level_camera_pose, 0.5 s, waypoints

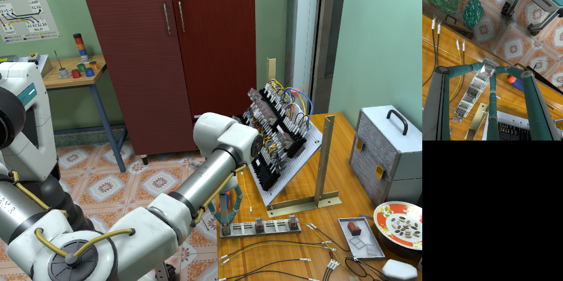R -28 638 525, 0 100 0, -2 0 100, 19, tips 0 -30 200, 7 5 201, -7 5 201. Base. Camera 672, -6 57 82, 99 11 0
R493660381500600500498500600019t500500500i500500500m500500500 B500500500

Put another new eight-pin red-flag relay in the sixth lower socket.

R493652382501600499497501600005t500513497i493491496m508491496
